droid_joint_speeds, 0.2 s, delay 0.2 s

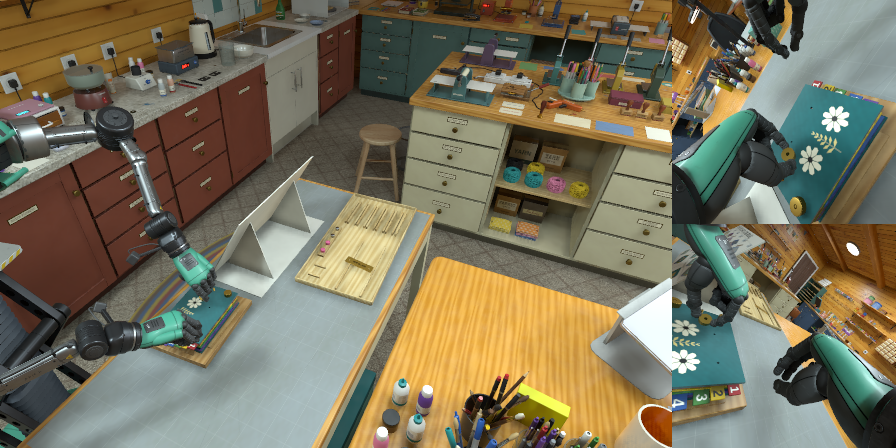R joints 34 24 -48 91 38 -35 0, 551 11 133, 32 27 -91, 66 62 42, 3, tips 15 38 124, 23 56 126, 6 56 126, -10 40 66, -21 39 60. L joints 83 55 -111 102 47 -34 34, 501 179 93, 9 14 -99, -82 58 1, 7, tips 15 -31 124, 15 -63 125, 7 -44 66, -10 -42 59, -21 -41 53. Torso joints 351. Base. Camera 988 -568 977, -12 78 -61, 99 17 1

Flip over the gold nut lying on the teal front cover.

[0.00, 0.00, 0.00, 0.01, 0.00, -0.01, 0.00, 0.97, 0.000, 0.000, 0.000, 0.000, 0.000, 0.000, 0.000, 0.000, 0.000, 0.000, 0.000, 0.000, 0.000, 0.000, 0.000, 0.00, -0.20, -0.16, 0.19, -0.83, -0.64, 0.40, 1.00, -0.002, 0.005, 0.001, 0.000, 0.000, 0.000, 0.000, 0.000, 0.000, 0.000, 0.000, 0.000, 0.000, 0.000, 0.000, -0.003, 0.000, 0.000, 0.00]
